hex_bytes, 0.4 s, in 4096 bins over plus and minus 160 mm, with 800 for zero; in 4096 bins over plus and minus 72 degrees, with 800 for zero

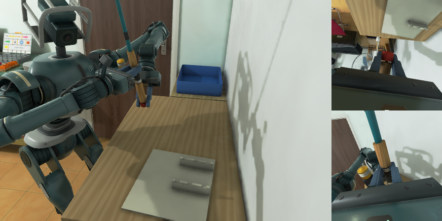R -96 250 828, 57 -15 81, 82 5 -57, 21. L -73 398 872, -5 78 -63, 97 -10 -21, 27. Base. Camera 699, 1 44 90, 100 -3 0

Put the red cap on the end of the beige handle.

800800800800800800FFF8427FE8287F88027FFD97800800800
